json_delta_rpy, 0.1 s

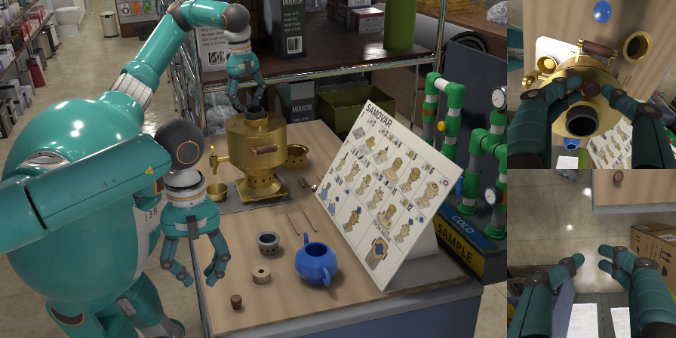R 360 -383 213, 0 0 -100, 93 36 0, 18, tips 0 -18 146, 12 17 147, -12 17 147. L 351 282 261, 7 3 -100, 83 56 8, 25, tips 0 21 146, 12 -20 146, -12 -20 147. Base. Camera 564 -986 727, -15 87 -46, 99 13 -7

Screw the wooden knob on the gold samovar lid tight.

{"left": {"rotation": {"roll": 0.0, "pitch": 0.0, "yaw": 0.6}, "grip": 0.18, "thumb": {"thumb_x": 0.0, "thumb_y": -2.6, "thumb_z": 0.0}, "index": {"index_x": 0.0, "index_y": 1.5, "index_z": 0.0}, "middle": {"middle_x": 0.0, "middle_y": 1.5, "middle_z": 0.0}}}
